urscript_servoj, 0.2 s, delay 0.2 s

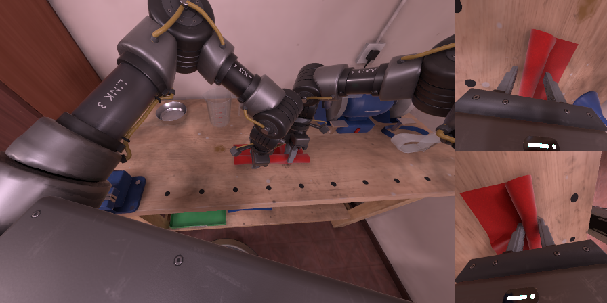R joints 106 7 -123 85 -68 31 57, 515 -130 906, -24 -8 -97, -92 -29 26, 29. L joints 110 -9 -117 106 -66 0 129, 470 1 910, 25 8 -96, 92 28 27, 53. Torso joints 705. Base. Camera 122 18 1393, 59 15 -80, 24 -97 0
servoj([1.8558, 0.1216, -2.1553, 1.4846, -1.1943, 0.5480, 1.0006]) # right
rq_move(189) # right
servoj([1.9278, -0.1487, -2.0435, 1.8526, -1.1495, -0.0040, 2.2560]) # left
rq_move(131) # left
set_torso([0.705])
set_base([0.000, 0.000, 0.0000])

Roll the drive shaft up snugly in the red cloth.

servoj([1.8190, -0.0691, -2.3414, 1.1544, -1.3236, 0.9023, 0.7289]) # right
rq_move(159) # right
servoj([1.9218, -0.2218, -2.0752, 1.8828, -1.1975, -0.1105, 2.3599]) # left
rq_move(209) # left
set_base([0.000, 0.000, -0.0003])
